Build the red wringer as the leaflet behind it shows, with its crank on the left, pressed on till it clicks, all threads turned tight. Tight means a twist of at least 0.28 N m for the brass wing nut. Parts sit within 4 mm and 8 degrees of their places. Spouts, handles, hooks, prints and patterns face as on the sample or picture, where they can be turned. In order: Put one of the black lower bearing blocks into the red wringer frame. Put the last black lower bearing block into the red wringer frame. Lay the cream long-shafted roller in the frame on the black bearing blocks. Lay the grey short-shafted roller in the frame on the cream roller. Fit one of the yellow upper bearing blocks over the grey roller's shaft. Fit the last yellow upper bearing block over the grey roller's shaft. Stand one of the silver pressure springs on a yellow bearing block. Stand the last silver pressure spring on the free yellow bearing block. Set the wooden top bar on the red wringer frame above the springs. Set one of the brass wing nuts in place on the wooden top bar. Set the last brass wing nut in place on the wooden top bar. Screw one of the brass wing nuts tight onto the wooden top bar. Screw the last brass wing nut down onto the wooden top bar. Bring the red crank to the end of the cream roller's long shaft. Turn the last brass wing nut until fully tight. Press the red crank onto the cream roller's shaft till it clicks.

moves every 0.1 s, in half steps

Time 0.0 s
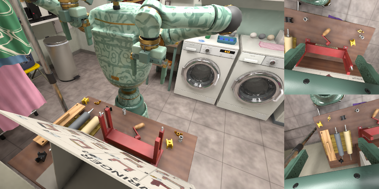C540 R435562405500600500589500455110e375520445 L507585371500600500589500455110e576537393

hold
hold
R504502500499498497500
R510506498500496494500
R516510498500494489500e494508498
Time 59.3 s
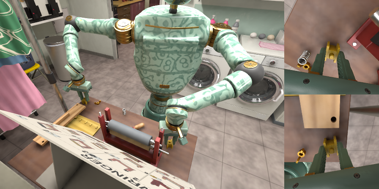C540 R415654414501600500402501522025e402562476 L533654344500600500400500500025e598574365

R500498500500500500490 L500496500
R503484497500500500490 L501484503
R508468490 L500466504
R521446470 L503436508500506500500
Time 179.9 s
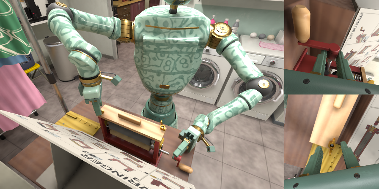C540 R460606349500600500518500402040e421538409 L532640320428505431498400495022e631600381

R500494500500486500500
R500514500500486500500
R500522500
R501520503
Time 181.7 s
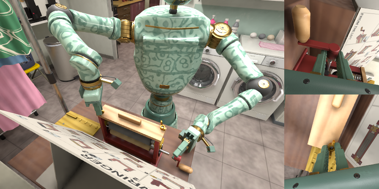C540 R460610349500600500514500401015e421539408 L532640320428505431498400495022e631600381

hold
R501498503500500500525
hold
hold
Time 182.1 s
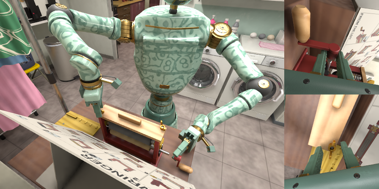C540 R461610349500600500513500401040e421539408 L532640320428505431498400495022e631600381

hold
hold
R500492500
R500482500500498500500
R500476500500492500500
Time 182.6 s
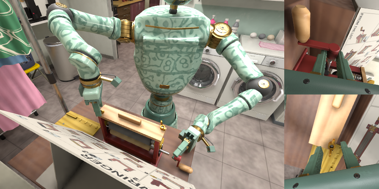C540 R460607349500600500515500401040e421539408 L532640320428505431498400495022e631600381

R499476502500488500500
R499494502500486500500
R501516503500486500500
R500524500500490500500
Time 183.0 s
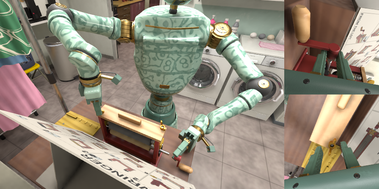C540 R460607349500600500524500403040e420539409 L532640320428505431498400495022e631600381

R500518500
R499508502
R501502503
hold
R500500500
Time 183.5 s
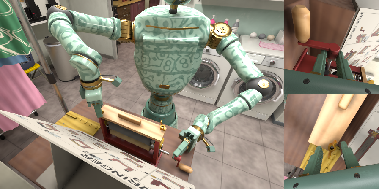C540 R460610349500600500526500403040e420540408 L532640320428505431498400495022e631600381

R500500500500500500460
hold
hold
hold
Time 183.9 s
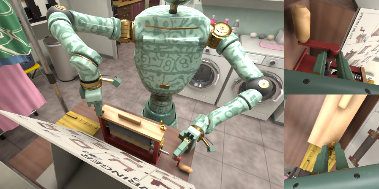C540 R460610349500600500526500403015e420540408 L532640320428505431498400495022e631600381

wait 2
R499498502500502500500
R499498502500514500500
R499498502500524500500
R501498503500518500500
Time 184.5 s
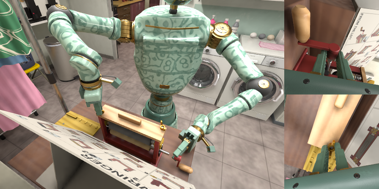C540 R460610349500600500516500401015e421540408 L532640320428505431498400495022e631600381

hold
hold
R499498502500500500525
hold
